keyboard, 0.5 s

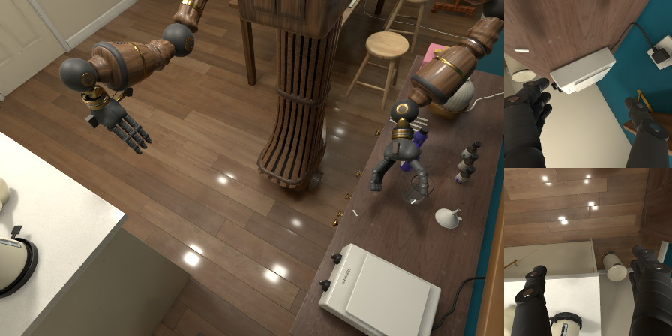R -450 635 529, 0 100 0, 86 0 -52, 126, tips 0 -75 145, 23 74 147, 0 74 147, -23 74 147. L 373 774 380, -14 49 -86, 74 -53 -42, 115, tips 0 67 145, 23 -66 146, 0 -66 146, -23 -66 146. Camera 1750, -8 85 52, 100 9 0

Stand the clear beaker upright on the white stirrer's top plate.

L> d34 f1 w19 i2 q18 j8 x1
